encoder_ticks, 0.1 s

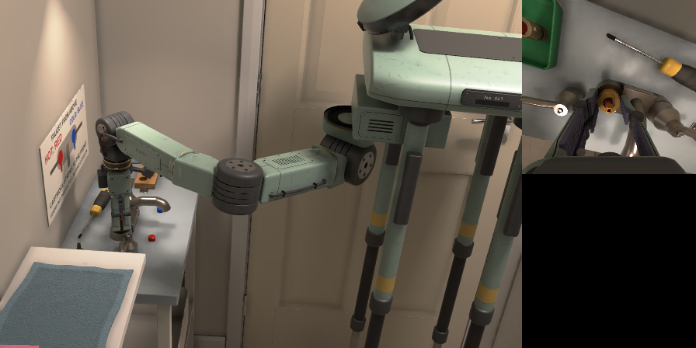R joints -56 98 90 94 82 90 120, 759 84 48, 0 0 -100, 38 -92 0, 35. Torso joints 621. Camera 331 1394 954, 6 -87 -49, -99 -10 6
1407,3166,3070,3117,2976,3068,3411,35,621

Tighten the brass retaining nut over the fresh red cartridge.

1408,3156,3060,3117,2986,3079,3688,31,621
